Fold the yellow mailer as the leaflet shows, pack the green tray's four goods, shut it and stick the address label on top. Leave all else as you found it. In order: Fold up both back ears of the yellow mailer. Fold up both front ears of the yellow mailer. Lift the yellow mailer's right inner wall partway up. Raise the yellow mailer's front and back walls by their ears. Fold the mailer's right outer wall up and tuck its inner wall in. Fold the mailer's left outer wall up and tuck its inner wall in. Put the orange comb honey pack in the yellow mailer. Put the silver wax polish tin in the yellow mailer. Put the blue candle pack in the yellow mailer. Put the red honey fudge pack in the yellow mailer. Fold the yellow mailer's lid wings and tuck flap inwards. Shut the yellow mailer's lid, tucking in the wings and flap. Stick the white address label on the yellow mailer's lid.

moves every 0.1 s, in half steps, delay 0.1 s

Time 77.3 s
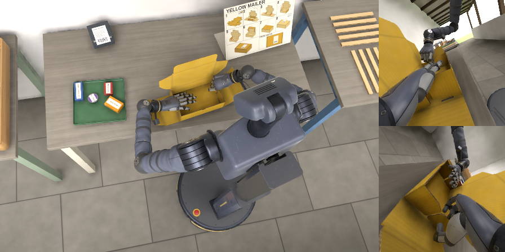C570 R557874441479593529408491462017t517524606i517570607m507543571r490541562l479539558e659831406 L510883408551586498421545459030t556397574i527357597m504347602r482355597l460376584e468836327

R496448502m499502509r500500502
R496414502r500500502 L502532490t502502501
R499400498m500500499 L502532490t501501501l500499499
R518420500493500503500r500499501 Lt500501501
R551454509479500512500m500499498r500499501e549466492
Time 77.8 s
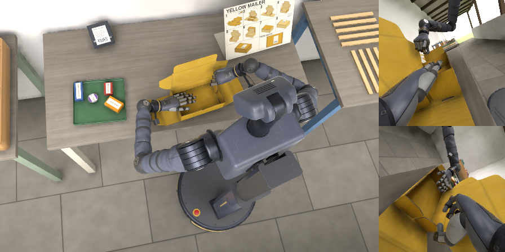C570 R557856440479593529408491461018t517524606i517570607m506544579r490541565l478539560e660827410 L510883408551586498421545458030t556396574i527357597m504347602r482355597l460377584e468836327

R574478516470500516500m500499498
R581486517469502519500m500499498 Lt501501501
R579486518469502519500m500500497
R577486519467500520500 Ll499501501
R578486516467500520500 Lt502502502
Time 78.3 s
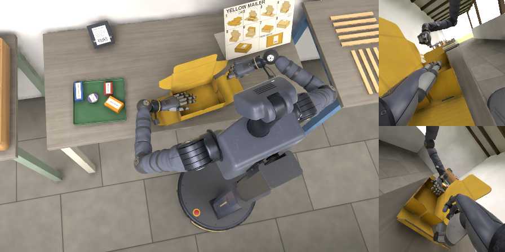C570 R577849442463593504411467468018t517524606i517570607m506543575r490540566l479539560e676817405 L510883408551586498421545458029t554396574i527357597m504347602r482355597l460376583e468836327

R578488516469500519500 Ll499501502
R560490514476500515500
R526496508 Ll500502503
Lt503501501l500503504
hold
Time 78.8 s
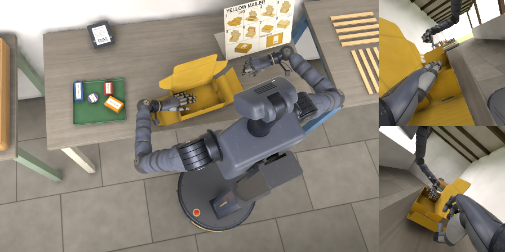C570 R592846444451586487417449476018t517524606i517570607m506543574r490540566l479539560e682814398 L510883408551586498421545459030t555396574i527357597m504347602r482355597l460377585e468836327

Ll500502502
hold
Lt502502501l500501501
R495502503
Lt501501502l500500499
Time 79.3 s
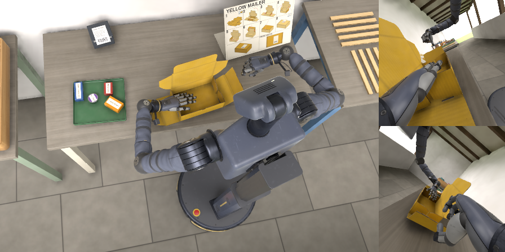C570 R592846444452587487417450476018t517524606i517570607m506543574r490540566l479539560e682814399 L510883408550586498421545459029t556396574i527357597m504347602r482355597l460379587e468836327

R495502503 Ll500500499
Lt501501502l500499499
hold
hold
Lt502501501
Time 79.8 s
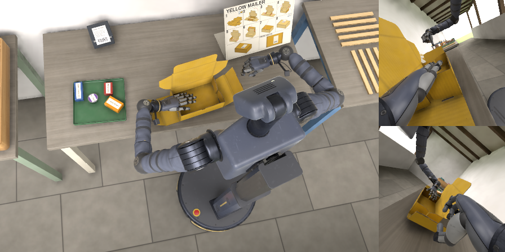C570 R591846444452587487417450476018t517524606i517570607m506543574r490540566l479539560e682814399 L510883408550586498421545459030t556396575i527357597m504347602r482355597l461377585e468836327

Rt500498504i499504506m500500504r500500501
Rt501489514i499515515m499503520r500498511l501499504 Lt503502501l499500500
Rt502476517i501527516m498524541r498512541l501501526
Rt498469512i503529509m498555544r497546554l497524546 Lt501501501
Rt498476503i502515502m499552528r497564540l492559538 Lt500500501
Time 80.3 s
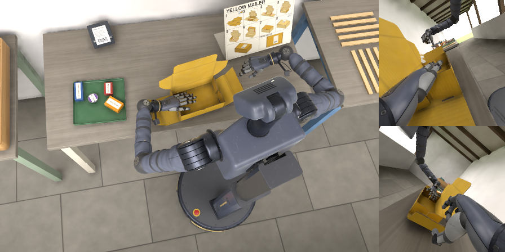C570 R591846444452587487417450476052t518507623i517593625m505555608r489542595l480536577e682814399 L510883408550586498421545459030t557397575i527357597m504347602r482355597l460377585e468836327

Rt497488499i504507499m500537509r499553514l492562515 Lt499500501
Rt499495499m500517500l497537498 Lt500501501
Rr500510498l500513495 Ll500501501
Rl500506497
Ri500503499 Lt501501501
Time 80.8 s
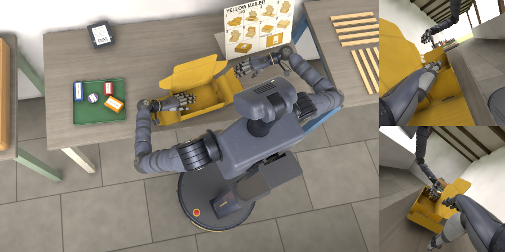C570 R591846444452587487417450476096t515488623i521603625m504606625r487606622l472600604e682814399 L510883408550586498421545459029t555396574i527357597m504347602r482355597l460377585e468836327

Lt500501501
hold
Lt500501501
Lt501501501
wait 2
Lt502501502
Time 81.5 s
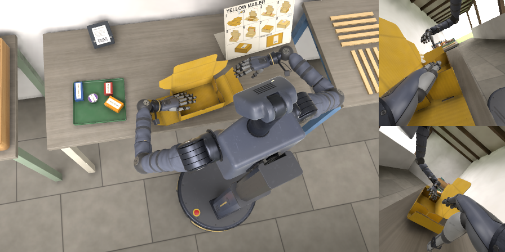C570 R591846444452587487417450476096t516488623i521605624m504606625r487607622l472604602e682814399 L510883408550586498421545459029t553396574i527357597m504347602r482355597l460377585e468836327

hold
hold
Lt503502501
Lt504502501
hold
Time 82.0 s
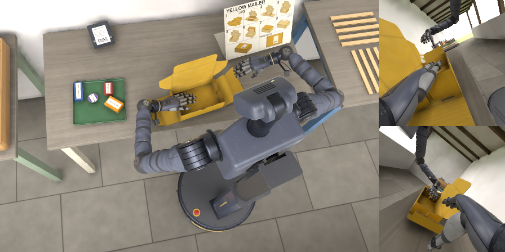C570 R591846444452587487417450476096t516488623i521605624m504606625r487607622l472604602e682814399 L510883408550586499421545459029t555396575i527357597m504347602r482355597l460377585e468836327

hold
Lt503502501
hold
Lt502501501
Lt500501501
Lt500500501
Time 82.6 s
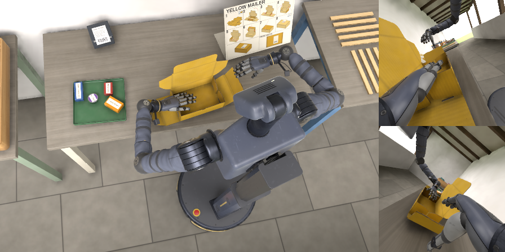C570 R591846444452587487417450476096t516488623i521605624m504606625r487607622l472604602e682814399 L510883408550586498421545459030t558397574i527357597m504347602r482355597l460377585e468836327

hold
Lt498499501
R495506503498502505500 Lt501501501
R487518500494504516500 Ll499500500
R479530497492506526500 Lt503502501l499500500
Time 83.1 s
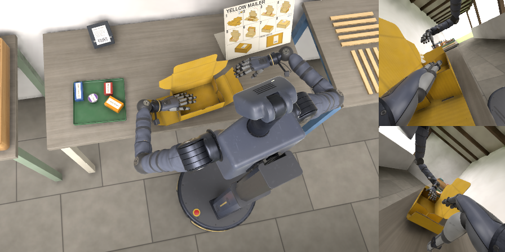C570 R591847444449585487418447477096t516488623i521605624m504606625r487607622l472604602e682815398 L510883408550586499421545459029t555396574i527357597m504347602r482355597l460377585e468836327

R477534498492506530500 Lt502501501l499500500
R477534498492506530500 Ll501500500
R477534498494506529500
R478536495494506529500 Lt500501501
R477536493492506530500 Ll500501501
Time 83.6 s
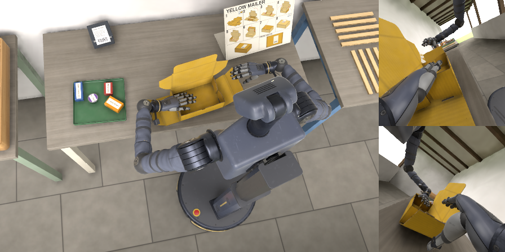C570 R584855442426566485436425486096t516488623i521605624m504606625r487607622l472604602e673829390 L510883408550586499421545459029t556396574i527357597m504347602r482355597l461376584e468836327

R472536493492504530500
R467536491494502529500 Ll499501501
R458532486496500524500e450532492 Lt501501501l499501501
R449524484497500512500e463522495 Lt500501502
R451512485497498504500e473514499
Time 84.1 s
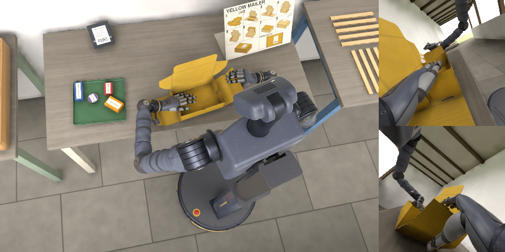C570 R577862439412545484456411492096t516488623i521605624m504606625r487607622l472604602e659840385 L510883408550586498421545459029t555396574i527357597m504347602r482355597l460377585e468836327

R466494489499494503500 Ll499501501
R478478495499490507500 Lt502501501
R478474495497488508500
R475478494497488508500 Ll500501501
R472482493497488508500t499502501 Lt502502501
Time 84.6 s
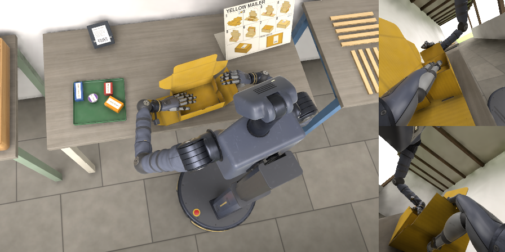C570 R567859435411538476463408490096t515486622i521605624m504606625r487607622l472604602e653843386 L510883408550586498421545459029t555396575i527357597m504347602r482355597l460378585e468836327

R472486493497488508500 Lt503502501l500501502
R471490494497488508500 Lt502502501
R472494493497490508500t500504501 Lt502501501l500500501
Lt501501501
Rt500505502
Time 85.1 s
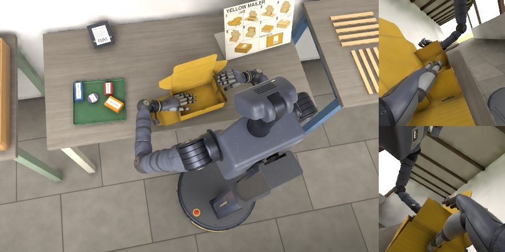C570 R561855432411531467471405489096t515485622i521605624m504606625r487607622l472604602e647844390 L510883408550586498421545459030t556396574i527357597m504347602r482355597l460377586e468836327

R495502503498500501500 Ll500501500
Rt500505502
R496502502498500505500t500511502i500493501m500493500r500493500l501495503
R504500503493500519500t500515502i500488501m500488500r500488500l501491505 Lt501501501
R507498506490500522500t500512501i500489500m500488500r500488500l500491505
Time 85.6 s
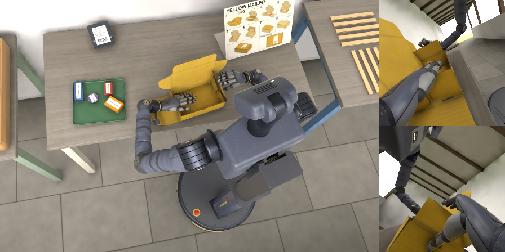C570 R562855432410528466474404490096t515490623i521600626m504602625r487603622l472601604e647844390 L510883408550586499421545459029t556396574i527357597m504347602r482355597l461380588e468836327

R503502505493500514500t501515501i500493499m500488500r500488500l500490504 Lt500501501l500498497
R497506504t501515501i500492499m500488500r500488500l500490503 Ll500497496
R497508504t501505501i500499500m500499500r500494500l500497501 Lt500500501l499497495
R497508504t501511501i500496500m500499500r500496500l500499499 Ll499497495
R496508502t501519500i500493500m500497500r500498500l500501499 Ll499497495
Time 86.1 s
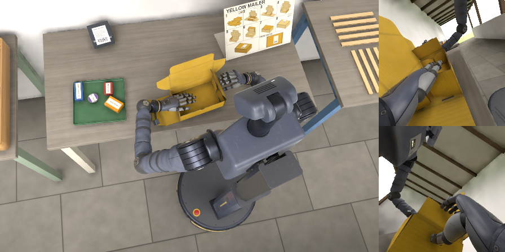C570 R563856433408519465482402493071t515502624i521588626m504588625r487586622l473585610e643845390 L510883408551586499421546459029t555396574i527357597m504347602r482355597l461379587e468836326

R496508502t501525499i500489500m500494500l499500499 Lt501501501l499498495
R495508503t501521498i500491500m500495500l499502499 Ll499497494
R495508503t500497500i500502500m500499500l500499499 Ll499497494
R496508502t500489500l499504499 Ll499496493
R496510502t500487500l499504498 Ll499497494
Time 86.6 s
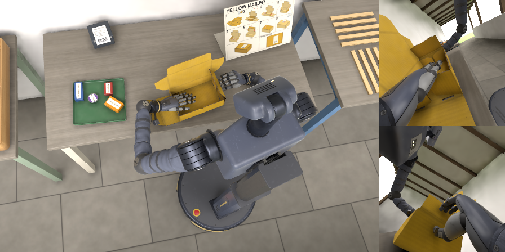C570 R563857433408519465482402493050t515516625i521580626m504583625r487584622l474580611e642846390 L510883408551586500422546459029t556396574i527357597m504347602r482355597l460376584e468836326

R496510502t500493500 Ll499497493
R495508503502502495500t501498500e510496502 Ll499497493
R489506501507502481500t501501500 Ll499497493
R486504498511500471500t500504500 Ll499497493
R485502496512500468500t500501500l499507498 Ll499498494
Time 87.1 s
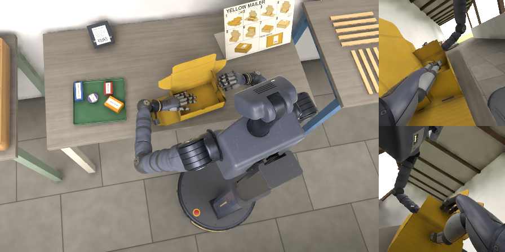C570 R562859433410528467473404490063t515505624i521583626m504583625r487584622l473582611e644845391 L510883408550587499421545459029t556396574i527357597m504347602r482355597l459372579e468836327

R486502498512500470500t500509500i500496500m500498500r500499500l499503498 Lt500501502l499499495
R488502499508500474500t501516499i500492499m500496499l499503498
R489502501506500480500t501521499i500490499m500494500l499502498
R491504500507500481500t501514499i500494499m500496499r500493500l499496498 Lt502502501l500502502
R488504499509500481500t501507500i500498500m500499500l499497499 Ll501503504
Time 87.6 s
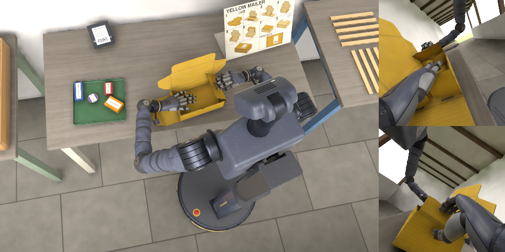C570 R561860432420552470451415482047t515516624i521576625m504579625r487583622l473583610e652841392 L510883408550586498421545459029t555396575i527357597m504347602r482355597l458371573e468836327

R486506498510500473500t500501500i500502500m500501500r500497500e526482517 Lt502501501l501503505
R483508497512500468500t500496501i500505501m500503501r500503500l500504500 Ll501502505
R483510497513500465500t500495500i500506501m500503501r500505500l500504499 Lt501501501l500502504
R483514497513500465500t500495500i500505500m500503501 Lt502501501l500502504
R483516497513500465500i500502500m500503501 Ll500502504
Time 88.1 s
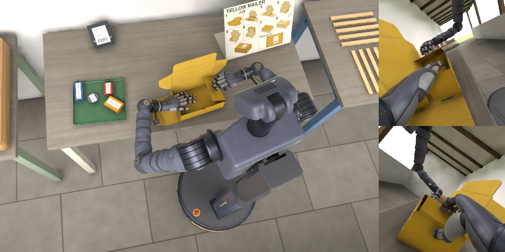C570 R559863431438575477430434473052t515513625i521581626m504580625r487581622l472583609e658836397 L510883408550586498421545459029t555396575i527357597m504347602r482355597l460374580e468836327

R486516498513500465500t500499500
R488516499513500465500t500501500 Ll500502503
R489518501513500465500t500503500i500499500m500499500r500495500l501495500 Ll500503503
R491520500512500468500t500508500i500496500m500497500r500494500 Ll500503503
R492518502510502473500
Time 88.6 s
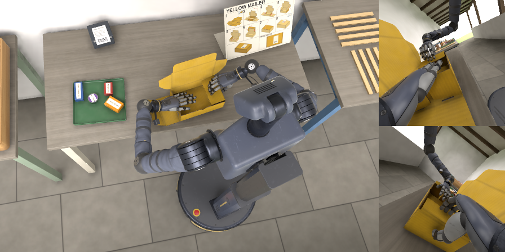C570 R557867431465593487413463467054t515513624i521582626m504582625r487580622l473581609e659831405 L510883408550586499421545459030t556396575i527357597m504347602r482355597l460377584e468836327

R495512503t500507500i500496500m500497500r500497500l500497500 Lt501501500l499499500
R497506504502500495500t500506499i500496499m500497499r500497500l500497500
Rt500507499m500497499l500497500 Ll499500501
Rt500504500i500497500m500497500r500498500l500498500 Lt500501501l500503503
Rt500502500i500498500m500498500r500499500 Lt501501501
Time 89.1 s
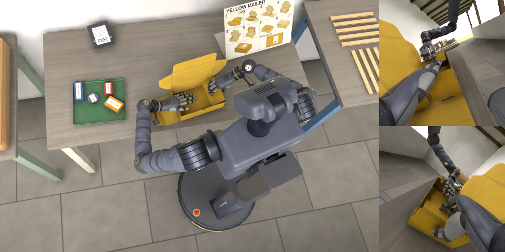C570 R557869431474596491410473466046t515518624i521578625m504579625r487575622l473576609e658830408 L510883408550586498421545459029t555396574i527357597m504347602r482355597l460376584e468836327

Rt500501500i500499500m500499500 Ll500502502
Ll500501501
R495510503501500493500t500506499i500497500m500498500r500499500 Lt502501502l500501502
R496516502504500485500 Ll500501501
R497520504507500481500t500507499i500496500m500497500l500498500 Ll500500501
R497524504507500481500r500498500
